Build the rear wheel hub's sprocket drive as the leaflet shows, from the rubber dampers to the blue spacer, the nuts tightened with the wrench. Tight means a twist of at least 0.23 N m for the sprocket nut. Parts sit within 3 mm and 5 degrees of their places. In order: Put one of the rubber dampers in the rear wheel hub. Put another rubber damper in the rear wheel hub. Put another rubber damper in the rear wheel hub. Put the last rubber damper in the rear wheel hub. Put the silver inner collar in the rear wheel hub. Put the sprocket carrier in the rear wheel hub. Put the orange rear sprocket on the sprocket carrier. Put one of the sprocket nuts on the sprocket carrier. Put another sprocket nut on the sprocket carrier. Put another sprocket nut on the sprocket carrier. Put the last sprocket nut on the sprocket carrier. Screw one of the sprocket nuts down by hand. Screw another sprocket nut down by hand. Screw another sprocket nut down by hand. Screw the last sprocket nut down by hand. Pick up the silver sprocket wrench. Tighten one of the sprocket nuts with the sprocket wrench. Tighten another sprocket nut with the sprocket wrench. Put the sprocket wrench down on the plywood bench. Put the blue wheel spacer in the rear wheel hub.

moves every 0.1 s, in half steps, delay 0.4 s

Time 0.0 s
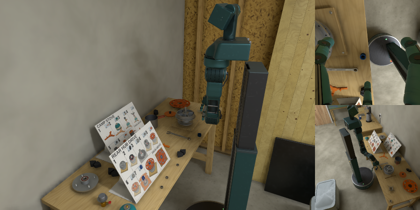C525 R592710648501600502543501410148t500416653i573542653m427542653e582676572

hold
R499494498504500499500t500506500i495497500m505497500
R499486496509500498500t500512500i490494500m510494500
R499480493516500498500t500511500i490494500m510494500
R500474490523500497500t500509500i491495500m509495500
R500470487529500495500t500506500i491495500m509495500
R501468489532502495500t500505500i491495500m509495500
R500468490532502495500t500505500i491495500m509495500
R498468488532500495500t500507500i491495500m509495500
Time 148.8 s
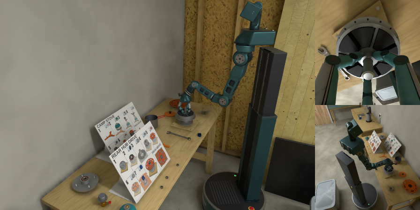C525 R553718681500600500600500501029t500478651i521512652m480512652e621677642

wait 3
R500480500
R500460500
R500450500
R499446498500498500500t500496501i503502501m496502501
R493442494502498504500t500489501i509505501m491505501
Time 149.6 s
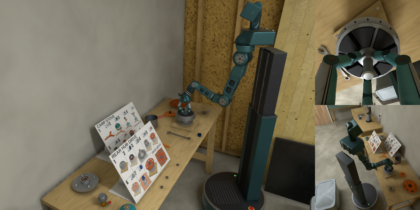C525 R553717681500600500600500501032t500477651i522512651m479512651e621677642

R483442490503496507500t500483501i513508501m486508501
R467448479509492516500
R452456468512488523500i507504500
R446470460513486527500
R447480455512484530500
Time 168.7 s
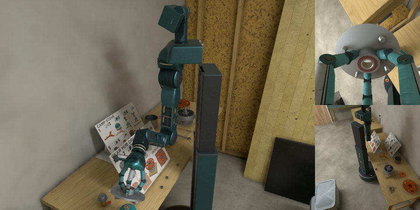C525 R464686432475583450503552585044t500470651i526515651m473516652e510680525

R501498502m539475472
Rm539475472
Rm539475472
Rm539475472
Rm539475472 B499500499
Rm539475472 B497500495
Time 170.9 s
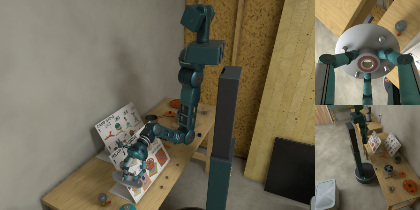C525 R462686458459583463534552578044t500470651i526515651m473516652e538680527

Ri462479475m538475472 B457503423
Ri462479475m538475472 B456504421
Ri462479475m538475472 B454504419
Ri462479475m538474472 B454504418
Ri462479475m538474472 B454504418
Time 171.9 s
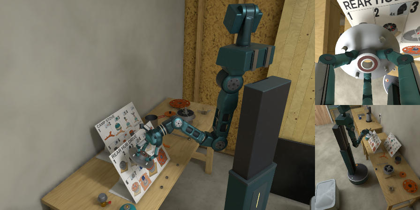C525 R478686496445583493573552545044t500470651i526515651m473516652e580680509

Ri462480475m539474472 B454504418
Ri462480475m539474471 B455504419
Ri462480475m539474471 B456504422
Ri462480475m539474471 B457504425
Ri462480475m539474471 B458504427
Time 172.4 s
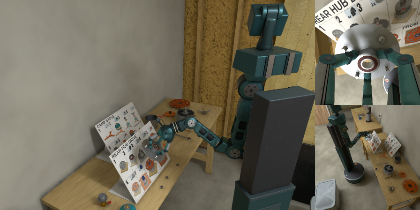C525 R495686510445583511583552519044t500470651i526515651m473516652e596680489

Ri462480475m539474471 B460504430
Ri463480475m539474471 B462503433
Ri463480475m539474471 B464503437
Ri463480475m539474471 B465503438
Ri463480475m539474471 B468503443
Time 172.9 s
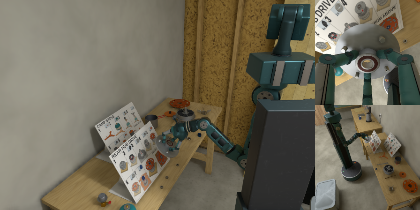C525 R514686517451583527585552494044t500470651i526515651m473516652e605680468

Ri463480475m539474471 B470503448
Ri463480475m539474471 B472502454
R500498500i463480475m539474471 B474502459
Ri463480475m539474471 B477502464
Ri463480475m539474471 B480502468
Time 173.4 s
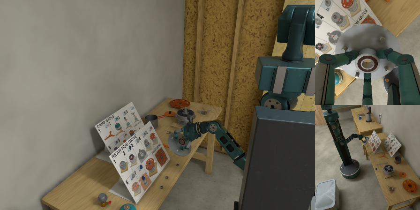C525 R531686519459583538581552474044t500470651i526515651m473516652e607680450

R500496500i463480475m539474471 B483501473
Ri463480476m539474471 B486501478
Ri463480476m539474471 B489501482
R501496498i463480476m539474471 B492501486
Ri463480476m539474471 B494501490
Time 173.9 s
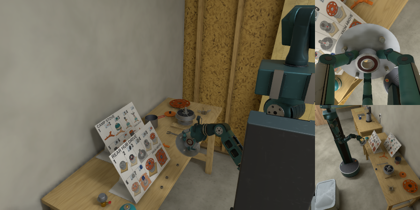C525 R540686518465583544576552462044t500470651i526515651m473516652e606680438

Ri463480476m539474471 B497501494
Ri463480476m539474471 B501501498
Ri463480476m539474471 B505501499
Ri463480476m539474471 B509501500
Ri463480476m539474471 B514501501
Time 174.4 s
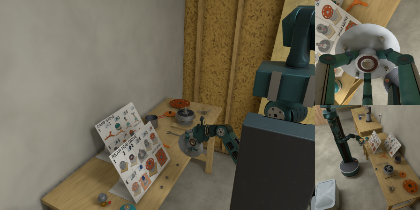C525 R543686516467583545575552458044t500470651i526515651m473516652e605680434

Ri463480476m539474471 B519501501
Ri463480476m539474471 B523501501
Ri463480476m539474471 B527501502
Ri463480476m539474471 B531500503
Ri463480476m539474471 B535500504
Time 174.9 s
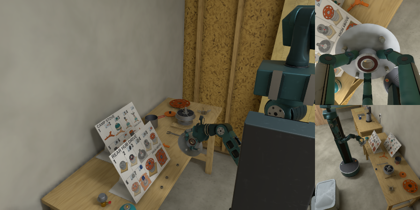C525 R543686520466583544576552461044t500470651i526515651m473516652e607680439

Ri463480476m539474470 B539500507
Ri463480476m539474470 B543500509
Ri463480476m539473470 B547500511
Ri463480476m539473470 B550500514
Ri463480476m539473470 B553500516
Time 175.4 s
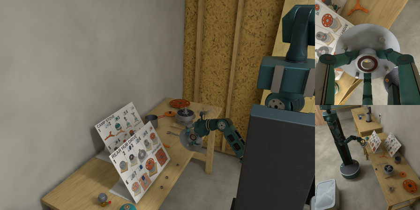C525 R546686533464583542578552464044t500470651i526515651m473516652e614680455

Ri463480476m539473470 B557500518
Rt499531484i463480476m539473470 B560500520
R500496500t499531484i463480476m539473470 B562500522
Rt499531484i463480476m539473470 B564500524
Rt499531484i463480476m539473470 B566500526
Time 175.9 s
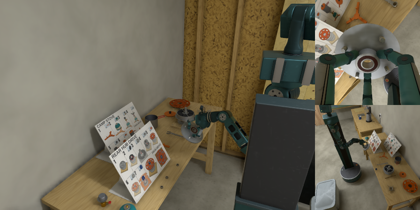C525 R550686554461583540580552470044t500470651i526515651m473516652e624680482

Rt499531484i463480476m539473470 B568500528
Rt499531484i463480476m539473470 B570501529
Rt499531484i463480476m539473470 B572501531
Rt499531484i463480476m539473470 B573501530
Rt499531484i463480476m539473470 B574501531
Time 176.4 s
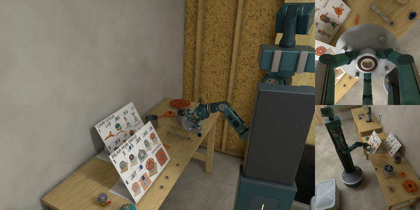C525 R553686581457583536582552477044t500470651i526515651m473516652e633680516

Rt499531484i463480476m539473470 B574501532
Rt499531484i463480476m539473470 B574502532
Rt499531484i463481476m539473470 B574502532
Rt499531484i463481476m539473470 B574502530
Rt499531484i463481476m539473470 B574501529
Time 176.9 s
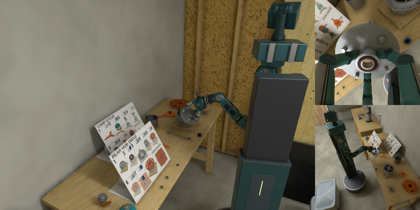C525 R553686611454583531584552487044t500470651i526515651m473516652e639680555

Rt499531484i464481476m539473470 B573501529
Rt499531484i464481476m539473470 B571502530
Rt499531484i464481477m539473470 B570502530
Rt499531484i464481477m539473470 B568502527
Rt499531484i464481477m539473470 B566501526
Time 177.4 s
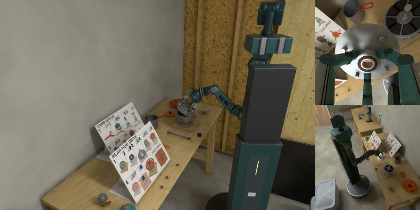C525 R549686641450583525585552496044t500470651i526515651m473516652e641680595

Rt499531484i464481477m539473470 B564501525
Rt499531484i464481477m539473470 B562501525
Rt499531484i464481477m539473470 B559501525
Rt499531484i464481477m539473470 B556501523
Rt499531484i464481477m539473470 B552501522
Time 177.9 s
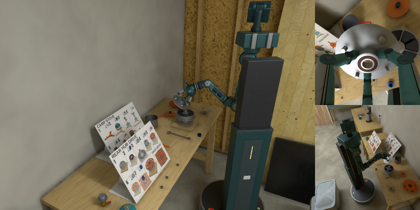C525 R542686668448583520585552505044t500470651i526515651m473516652e639680632

Rt499531484i464481477m539473470 B549501520
Rt499531484i464481477m539473470 B546501518
Rt499531484i464481477m539473470 B542501516
R502496499t499531484i464481477m539473470 B538501515
Rt499531484i464481477m539473470 B534501513
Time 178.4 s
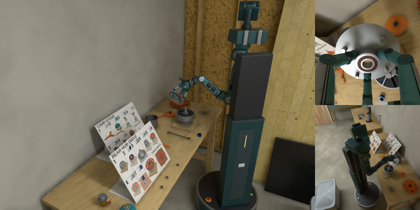C525 R535686689446583515584552513044t500470651i526515651m473516652e634680661

Rt499531484i464481477m539473470 B530501511
Rt499531484i464481477m539473470 B526501509
Rt499531484i464481477m539473470 B521500507
Rt499531484i464481477m539473470 B517500506
Rt499531484i464481477m539473470 B512500505
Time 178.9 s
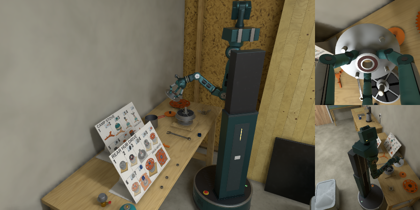C525 R528686703446583512584552518044t500470651i526515651m473516652e630680681

Rt499531484i464481477m539473470 B508500504
Rt499531484i464481477m539473470
Rt499531484i464481477m539473470
Rt499531484i464481477m539473470
Rt499531484i464481477m539473470
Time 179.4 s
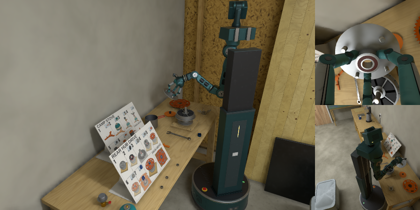C525 R526686709445583511583552519044t500470651i526515651m473516652e627680689

Rt499531484i464481477m539473470
Rt499531484i464481477m539473470
Rt499531484i464481477m539473470
Rt499531484i464481477m539473470
Rt499531484i464481478m539473470
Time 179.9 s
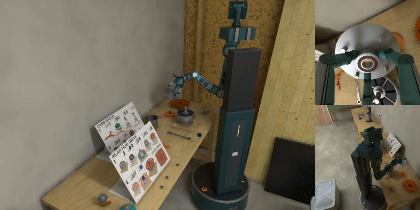C525 R526686708445583511583552520044t500470651i526515651m473516652e627680689

Rt499531484i464481478m539473470
R504496499t499531484i464481478m539473470
R510490490500498498500t499531484i464481478m539473470
R517484476500494498500t499531484i464481478m539473470
R530482459501490504500t499531484i464481478m538473470
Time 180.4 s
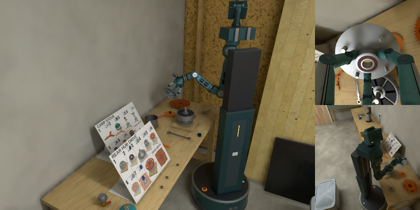C525 R526686708445583511583552520044t500470651i526515651m473516652e627680689

R540484448502486508500t499531484i464481478m539473470
R544488446505480503500t499531484i464481478m539473470
R541496452509474492500i464481477m538473470
R538502457506474482500i464481477m538473470
R537504461505478474500t499531484i464481478m538473471
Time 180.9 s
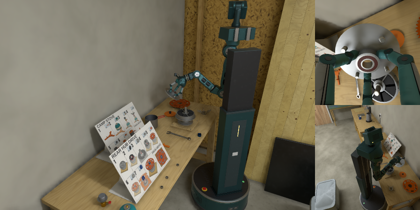C525 R531684700443582507581553526044t500470651i526515651m473516652e633680687

R536506466500486469500t499532484i464481478m538473471
R533506470497496466500t499532484i464481478m538473471
R531508475494504464500t499532484i464481478m538473470
R528510478494510464500t499532484i464481478m538473470
R525518482495516466500t499532484i464481478m538473470
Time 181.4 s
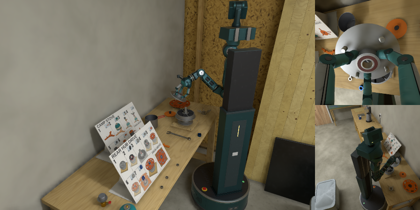C525 R542685688458591501581538544044t500470651i526515651m473516652e633680687

R523526485498518470500t499532484i464481478m538473470
R520542488498516474500t499532484i464481478m538473470
R516552488499512478500t499532484i464481478m538472470
R511550494501508485500t499532484i464481478m539472470
R505538497501504494500t499532484i464481478m539472470
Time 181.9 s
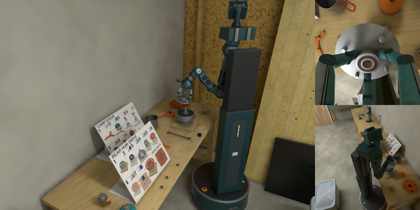C525 R551691682488599500593511534044t500470651i526515651m473516652e623679687

R502518500t499532484i465481478m539472470
Rt499532484i464481478m538472470
R500496500t499532484i465481478m538472470
Rt499532484i465481478m539472470
Rt499532484i465481478m539472470
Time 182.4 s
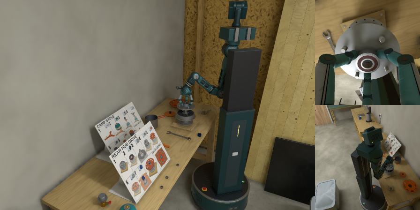C525 R553703681500600500596500528044t500470651i526515651m473516652e626680687

R500498500t499532484i465481478m539472470
R500500500t499532484i465481478m538472470
R500502500t499532483i465481478m538472469
R500504500t499532483i465481478m539472469
R500506502t499532483i465481478m538472469
R502506502t499532484i465481478m538472470
R502506500t499532484i465481478m538472470
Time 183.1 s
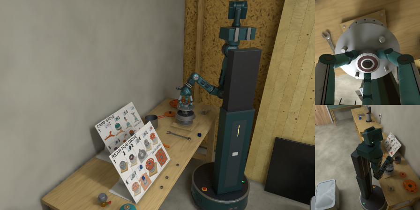C525 R553704681500600500596500528044t500470651i526515651m473516652e627680687

R500506500t499532484i465481478m538472470
R500506500t499532483i465481478m538472469
R502504500t499532483i465481478m538472469
R502506500t499532484i465481478m538473471
R500506500t499532484i465481478m538472470
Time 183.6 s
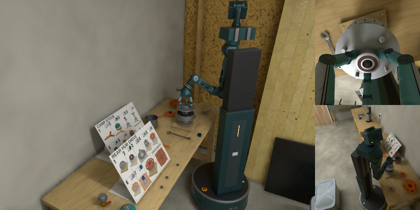C525 R553706681500600500596500528044t500470651i526515651m473515652e628680687

R500506500t499532484i465481478m538472470
R500506500t499532483i465481478m538472470
R502506500t499532483i465481478m538472470
R502504500t499532483i465481478m538472470
R500506500t499532484i465481478m538472470
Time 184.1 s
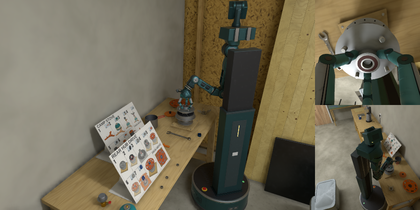C525 R553709681500600500596500528044t500470651i526515651m473515652e629680687

R500506502t499532484i465481478m538472470
R502506502t499532483i465481478m538472470
R502506500t499532483i465482478m538472470
R502506500t499531484i465482478m538472470
R502508502t499531484i465481478m537473471
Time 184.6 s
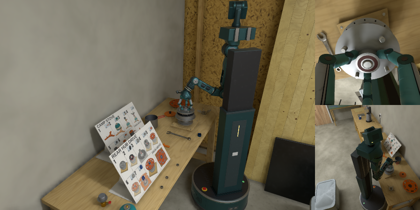C525 R553712681500600500596500528044t500470651i526515651m473516652e631680687

R500506502t499532484i465482478m538472470
R500506500t499532483i465482478m538472469
R500506500t499532483i465482478m538472470
R500506500t499532483i465482478m538472470
Ri465481478m538472470
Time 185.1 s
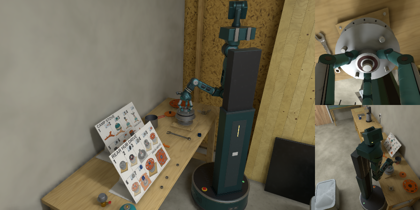C525 R553714681500600500596500528044t500470651i526515651m473516652e632680687

Ri465482478m537473471
Rt499531484i465482479m537472471
Rt499531484i465482478m537473471
R500496500t499532483i465482478m537472471
Rt499532484i465482479m537472471
Rt499532484i465482479m538472470
Rt499532483i465482478m538472470
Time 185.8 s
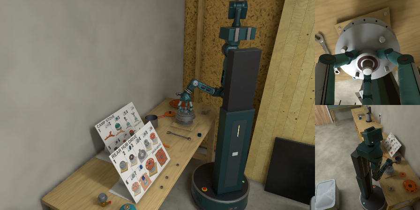C525 R553716681500600500596500528044t500470651i526515651m473516652e632680687

R500500500t499529485i468483481m536476474
R500502500t500514495i484492494m517487492
R502502500t500499500i500500501m500500501
Rt500499500i501500500m499500500
Rt500499500i501501500m499501500
Rt500499500i501501500m499501500
Rt500497500i503502500m497502500
Rt500493500i506504500m494503500
R500504502i507504500m493504500
Ri507504501m493504501
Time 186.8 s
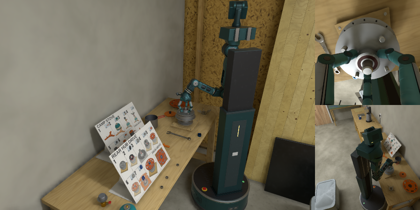C525 R553716681500600500596500528050t500467652i529516652m471517652e632680687

Ri506503501m494503501
Rt500499501i505503501m495503501
R502504500
Rt500500501i500500501m500500501
Rt500504499i493496499m507496499
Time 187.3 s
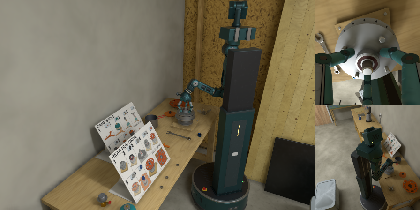C525 R553716681500600500596500528063t500461652i535520652m465520652e632680687

Rt500508498i488493498m512493498
Rt500499500i499500500m501500500
R500502500m496502501
Rt500494501i507504502m493504502
Rt500496501i506504502m494503502
R500496500m495503501
R500486500t500499500i505503501m495503501
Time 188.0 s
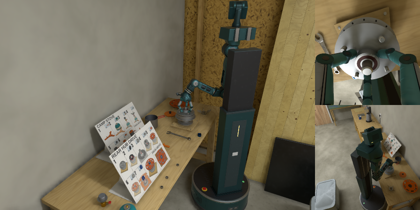C525 R553716681500600500596500528053t500464652i529517651m470517651e632680687

R500476500i501501500m499501500
R500470500t500501500i499499500m501499500
R500474500i498499499m502499500
R500482500i498499499
R500490500
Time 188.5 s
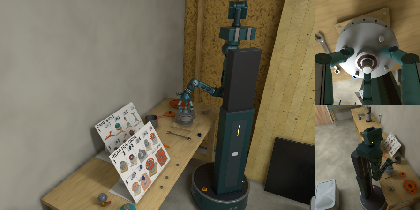C525 R553714681500600500596500528067t500459653i537521653m463521653e631680687

hold
hold
hold
hold
hold
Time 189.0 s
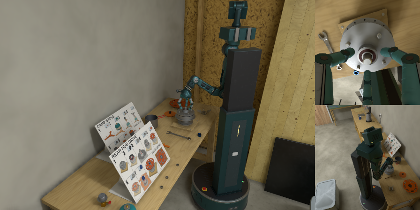C525 R553709681500600500596500528064t500460653i535520652m465520653e629680687

hold
R498502502
hold
R500500500
hold
Rt500499500i501501501m499500500
Rt500485502i512507502m488507501
Rt500461499i533519499m467519499
Rt500443488i550529489m450529489
Rt500451483i548527483m453527483
Rt500469484
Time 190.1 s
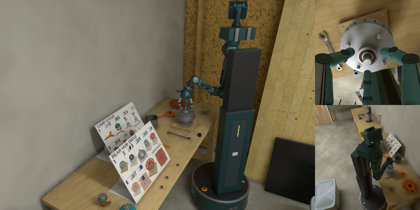C525 R553709681500600500596500528065t500460653i535520653m464521653e629680687

hold
Rt500491494m495503496
Rt500497496
Rt500499498
hold
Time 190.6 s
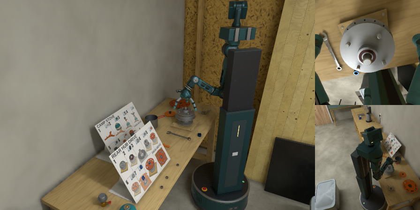C525 R553709681500600500596500528148t500400642i592553640m408553640e629680687

R501496504500500502500t500505505i496498502m504498502
R499486513500498508500t500512510i491495506m509495506
R497476525501496514500t500512509i490494507m511494508
R497472542502494520500t500512508i490494507m510494508
R497470554504492528500t500510506i491495507m509495507
R497470562505494532500t500508505m506497504
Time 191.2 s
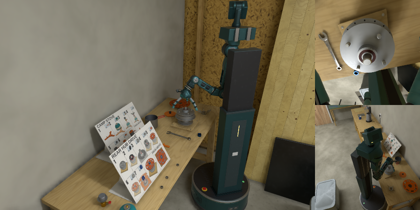C525 R553708682498600500596501528148t500395639i592553639m408553639e630680687

R496472568509496533500t500500501i496497503m506497504
R493476573513500532500t500499500i495497503m505497503
R491480580515506532500t500501500
R488486585515512530500t500501500
R484494589512520526500t500508503i488493505m512493505
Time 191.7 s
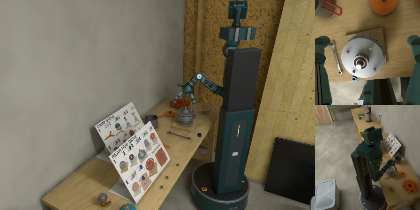C525 R551700695475597502591523534148t500412650i579546649m421546648e639680685

R482504596509526521500t500501501i500500501m500500501
R484514598505528513500t500501501
R490524598501528504500t500498500i505503498m495503498
R498532597499526496500
R506538593495522487500t500499500
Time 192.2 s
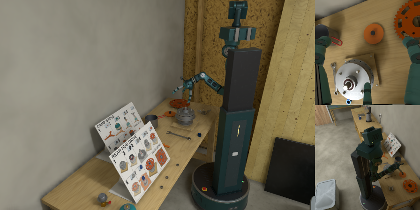C525 R547696719451585518586544528148t500415651i571541653m429541653e642680682

R514542591491518477500
R515544591488516474500
R517544590486514472500
R519542588482512471500
R521540588480512472500
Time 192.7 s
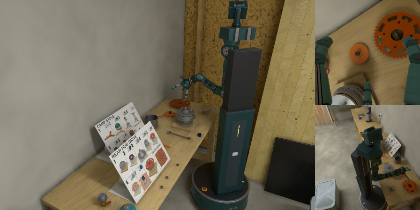C525 R546704746458587527591541507148t500413652i575543652m425543652e631680690

R525544587478512474500
R526548582479510478500
R524552573482508481500
R520550557484506485500
R513542532492504491500
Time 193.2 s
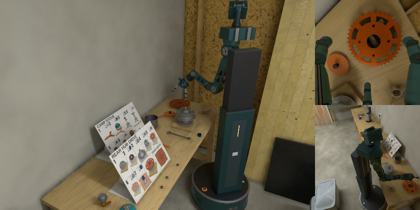C525 R553717770485598514598516490148t500413652i575543652m425543652e616675711

R507532513497502497500
R504518501
hold
R500500500
hold
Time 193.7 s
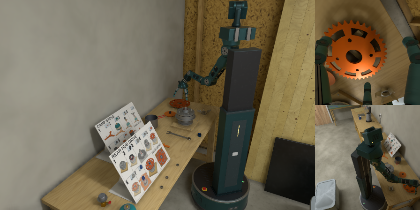C525 R558730785500600500599500483148t500413652i575543652m425543652e610667726

hold
R500514500
R500528500
R498538500500502498500
R498540500
